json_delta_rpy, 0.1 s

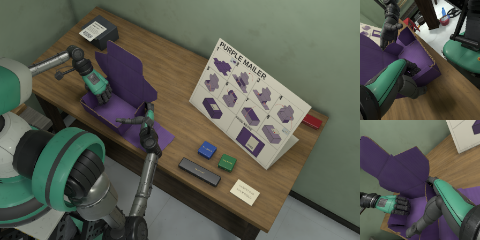R 448 -83 880, 18 97 -16, 95 -22 -23, 96, tips 16 -28 114, 21 122 114, 4 122 115, -13 122 112, -28 116 94. L 470 90 821, 4 12 -99, 28 95 13, 29, tips 15 -25 125, 21 -70 126, 4 -68 125, -13 -69 122, -28 -70 109. Base. Camera -241 -602 2103, 50 22 -84, 41 -91 0

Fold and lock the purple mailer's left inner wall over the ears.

{"right": {"position": {"x": -0.1, "y": 1.3, "z": 0.7}}, "left": {"grip": 0.32}}
